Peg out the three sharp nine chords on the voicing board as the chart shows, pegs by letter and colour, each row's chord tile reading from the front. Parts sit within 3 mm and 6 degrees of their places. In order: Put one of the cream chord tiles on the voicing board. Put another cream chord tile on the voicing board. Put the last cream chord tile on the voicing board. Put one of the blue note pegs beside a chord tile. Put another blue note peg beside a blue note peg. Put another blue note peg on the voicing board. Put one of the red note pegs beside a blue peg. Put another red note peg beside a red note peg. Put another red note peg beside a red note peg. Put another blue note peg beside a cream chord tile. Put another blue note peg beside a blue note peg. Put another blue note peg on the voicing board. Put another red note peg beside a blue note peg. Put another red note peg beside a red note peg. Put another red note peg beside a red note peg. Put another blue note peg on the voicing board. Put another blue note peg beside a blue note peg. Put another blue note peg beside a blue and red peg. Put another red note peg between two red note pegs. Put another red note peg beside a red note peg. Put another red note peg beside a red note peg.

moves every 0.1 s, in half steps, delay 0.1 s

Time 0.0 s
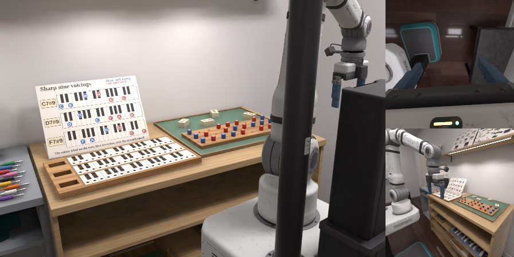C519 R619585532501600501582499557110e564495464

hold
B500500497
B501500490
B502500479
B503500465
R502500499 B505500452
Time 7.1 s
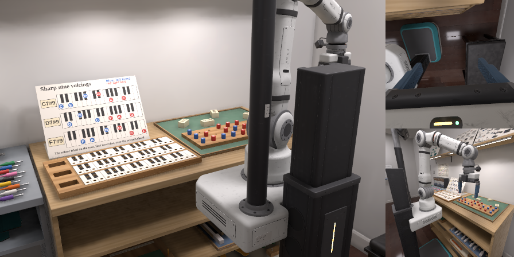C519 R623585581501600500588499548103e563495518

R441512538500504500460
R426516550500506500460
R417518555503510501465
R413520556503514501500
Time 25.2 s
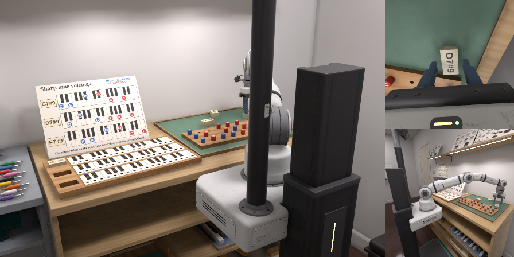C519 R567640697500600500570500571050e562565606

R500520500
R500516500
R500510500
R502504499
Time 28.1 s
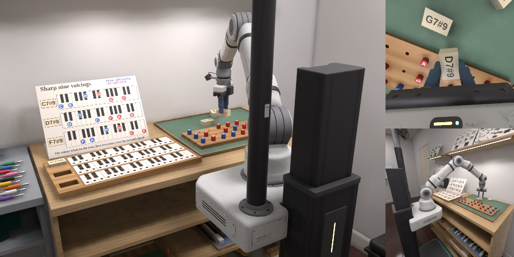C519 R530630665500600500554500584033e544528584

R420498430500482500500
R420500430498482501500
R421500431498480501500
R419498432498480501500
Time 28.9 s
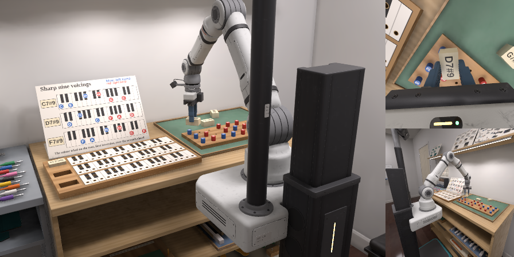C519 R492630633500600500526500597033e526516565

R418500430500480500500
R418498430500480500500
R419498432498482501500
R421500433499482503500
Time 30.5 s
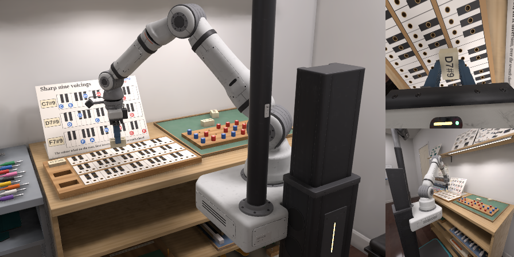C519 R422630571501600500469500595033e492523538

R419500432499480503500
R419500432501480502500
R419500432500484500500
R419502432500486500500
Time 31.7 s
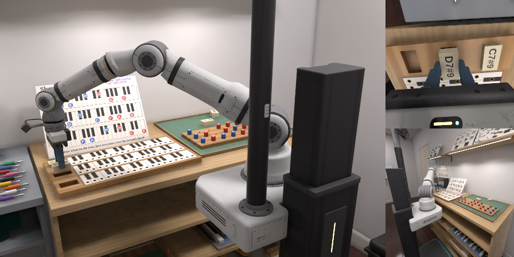C519 R384638539500600500449500586033e469546525

R500498500
hold
R500500500
R502504499
R503508501
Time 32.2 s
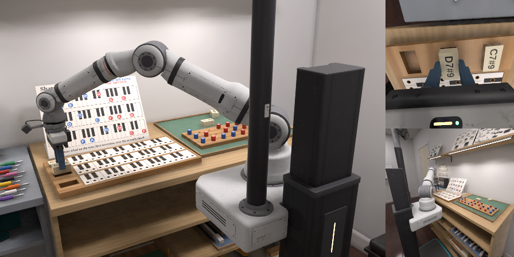C519 R384638539500600500449500586033e469546525

R501510502
R500510500
R500512500
R500516500
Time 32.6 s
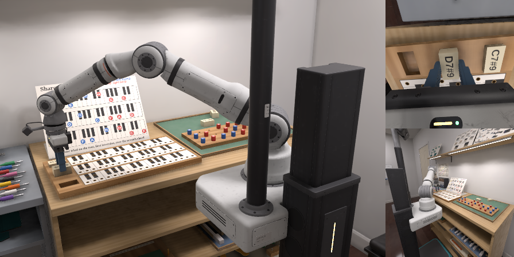C519 R384641539500600500449500586033e469547525

R500518500
R500512500
R500506500
hold
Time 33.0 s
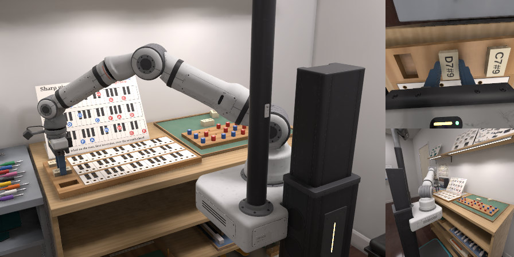C519 R384644539500600500449500586033e468548525

hold
hold
R500500500500500500513
hold
hold
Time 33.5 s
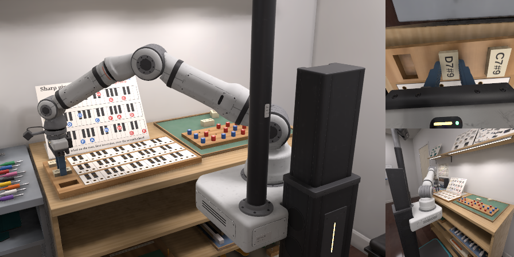C519 R384644539500600500449500586037e468549526

hold
hold
hold
R500496500
R500492500
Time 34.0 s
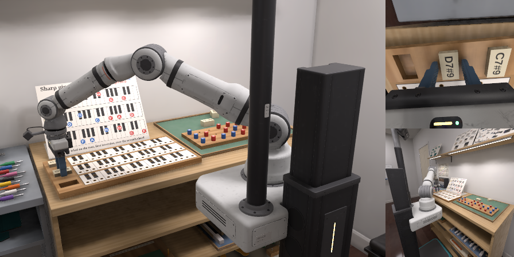C519 R384644539500600500449500586046e468549526

R500486500
R502478499
R506468506500500500504
R516458518500502500500
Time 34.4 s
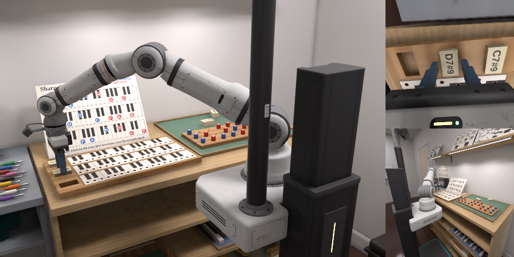C519 R384639539500600500449500586046e469546526

R535458537500504500500
R557470557500508500500
R569484570499514503500
R573492575499522503500
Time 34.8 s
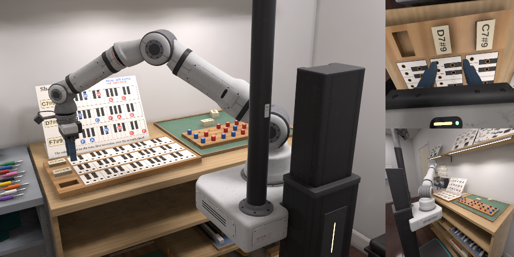C519 R395633551499600499455500589050e477535531

R572496577499526503500
R572500577499528503500
R572500577499530504500
R571498575499532504500
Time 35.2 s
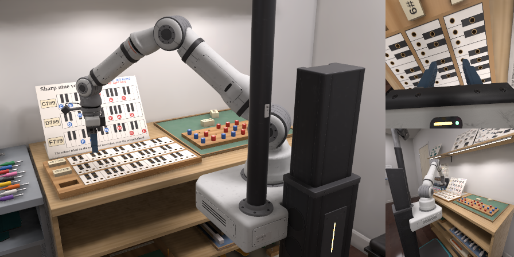C519 R411633568496600499475500597050e487527539

R572498577499532504500
R570500578501530502500
R570500578501530502500
R570500578501530504500
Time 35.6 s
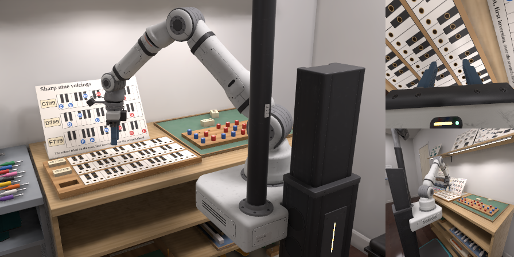C519 R424633583493600499495500600050e494523544

R571498580501530504500
R569498581501530504500
R569500581501532504500
R569500581501532504500
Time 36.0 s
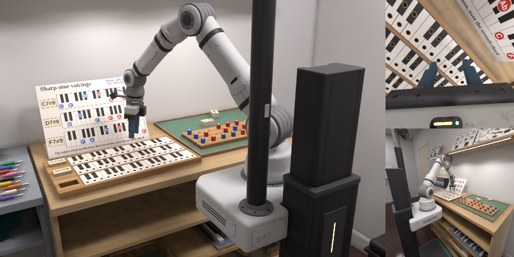C519 R441633603489599502521500598050e505520554

R569500581501530504500
R569500582503530503500
R569498582503532503500
R567498581503532503500
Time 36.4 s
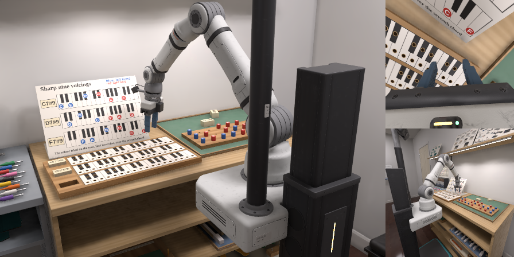C519 R456632621487599506544500590050e513520561

R567500581503530503500
R567500583503530503500
R567500583503530503500
R567500583503530503500
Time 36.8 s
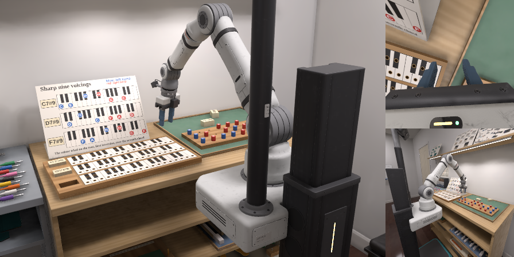C519 R471632639486598511563500578050e519522569

R567500583503532503500
R568500585505532503500
R568500585505530503500
R566500584504530501500
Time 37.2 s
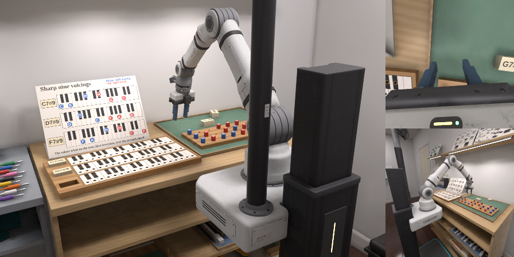C519 R485632658487598516579501561050e526526577

R566500584504532501500
R566500586505532503500
R568498585505530503500
R568500585504530501500
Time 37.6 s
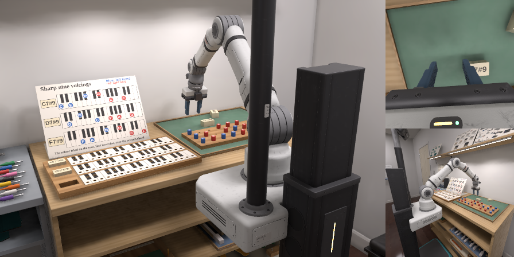C519 R500632677490597521591501541050e532533586

R566500586504530501500
R566500586504528501500
R564500584504524501500
R561504583504518499500
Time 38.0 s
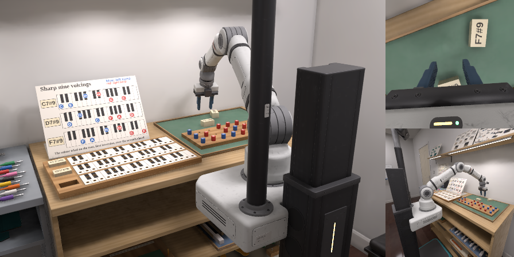C519 R512632693494597525597501523050e536542593

R554510573504510499500
R544516557
R529518537503502501500
R514518518
